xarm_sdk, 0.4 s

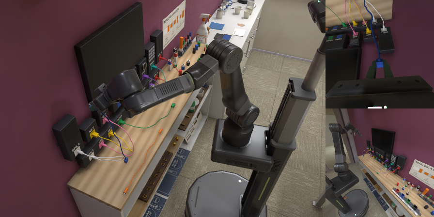R 619 362 470, 68 -18 -71, 25 97 0, 19. Base. Camera 202 1004 1113, 18 -72 -67, -97 -25 0
arm.set_servo_cartesian([618.6, 362.3, 470.1, -179.8, 45.0, 165.7])
arm.set_gripper_position(145)
base.move(0.0, 0.0, 0.0)

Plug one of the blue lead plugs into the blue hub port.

arm.set_servo_cartesian([605.2, 368.7, 503.9, -179.9, 45.2, 169.2])
arm.set_gripper_position(0)
base.move(0.1, 0.0, 0.0)
